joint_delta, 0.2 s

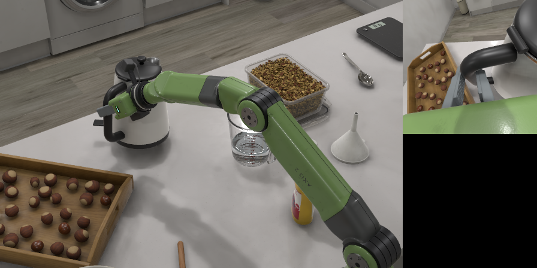R joints -5 53 59 -129 -22 -39, 717 124 173, 77 31 -57, 29 -95 -13, 22. Camera -441 752 1141, 61 -49 -63, -63 -78 -1

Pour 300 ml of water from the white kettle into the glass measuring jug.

R489553434373519601478
